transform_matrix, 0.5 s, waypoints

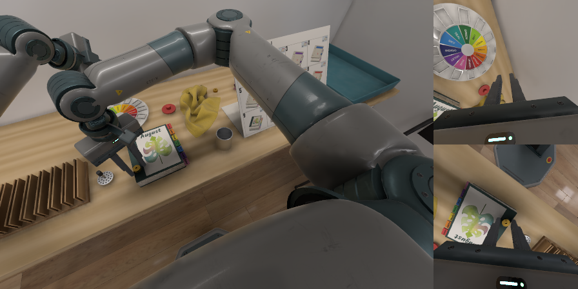R 444 78 55, 0 0 -100, -42 91 0, 31. L 762 35 161, 52 -45 -73, 75 -16 64, 22. Base. Head -27 54. Camera 121 -32 503, 52 -26 -81, -45 -89 0
right matrix: -0.906 -0.423 0.000 0.444 -0.423 0.906 0.004 0.078 -0.002 0.003 -1.000 0.055; gripper: 0.031
left matrix: 0.407 0.752 0.518 0.762 0.877 -0.162 -0.452 0.035 -0.256 0.638 -0.726 0.161; gripper: 0.022
base: 0.000 0.000 0.000
head: -0.466 0.943

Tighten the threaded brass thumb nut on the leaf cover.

right matrix: -0.211 -0.977 0.005 0.444 -0.978 0.211 0.000 0.078 -0.001 -0.005 -1.000 0.055
left matrix: 0.407 0.752 0.518 0.762 0.877 -0.163 -0.451 0.036 -0.255 0.638 -0.726 0.161
